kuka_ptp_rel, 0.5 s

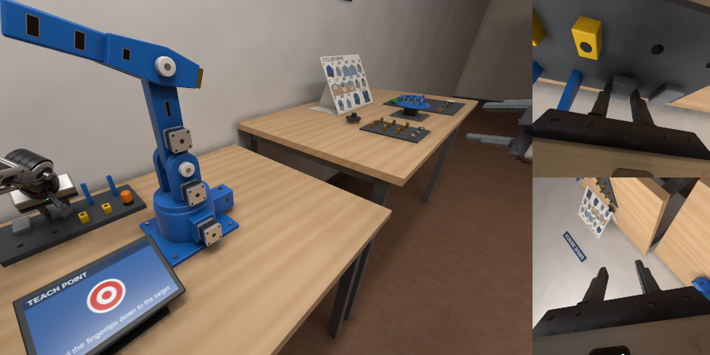R joints 67 55 -45 93 74 -39 -62, 640 -253 304, 86 45 -22, -38 29 -88, 48. L joints 88 73 -105 57 -110 52 55, 475 706 40, 29 49 -82, -86 51 0, 33. Torso joints 235. Base. Head 15 30. Camera 127 23 433, 84 22 -50, 26 -97 0

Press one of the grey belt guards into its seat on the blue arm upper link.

L: PTP_REL {A1 1.34, A2 0.57, A3 0.70, A4 0.70, A5 -0.44, A6 1.70, A7 -0.72}
L: GRIP(22.3)
